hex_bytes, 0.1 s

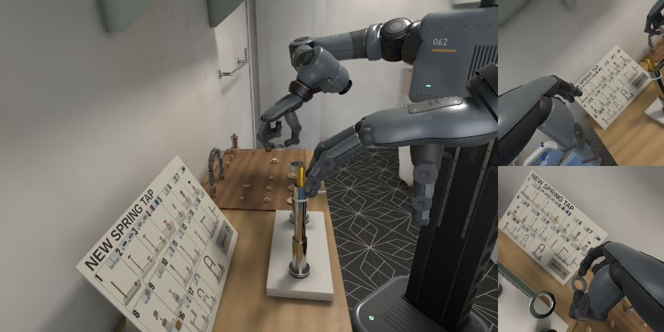R 59 286 713, 0 99 -10, -100 -1 -5, 14, tips 18 24 107, 26 65 109, 6 44 68, -13 42 61. L 127 184 299, -24 97 10, 89 26 -38, 96, tips 17 13 122, 29 -106 123, 6 -107 125, -18 -107 121. Base. Camera 570, -3 42 91, 100 6 0

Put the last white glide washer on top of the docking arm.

9227E97AE8088177B1E35800800800800800800800800800800800800800800800800800800000800800800800800800800800800800800800800800800
